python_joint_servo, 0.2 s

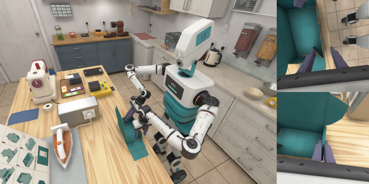R joints 84 30 -101 125 40 -87 99, 471 -81 38, 61 1 -79, 2 -100 0, 9. L joints 79 35 -83 110 83 -87 -15, 417 91 33, 1 -12 -99, -100 -2 -1, 56. Torso joints 398. Base. Camera 704 656 874, -33 -73 -59, -92 38 4
right.servo_j([1.463, 0.528, -1.758, 2.183, 0.695, -1.514, 1.730])
right.gripper.move(0.009)
left.servo_j([1.373, 0.612, -1.444, 1.912, 1.442, -1.518, -0.265])
left.gripper.move(0.056)
torso.move(0.398)
base.move(0.000, 0.000, 0.000)

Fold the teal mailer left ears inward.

right.servo_j([1.462, 0.529, -1.760, 2.183, 0.692, -1.511, 1.729])
right.gripper.move(0.000)
left.servo_j([1.380, 0.568, -1.452, 1.898, 1.432, -1.534, -0.236])
left.gripper.move(0.016)
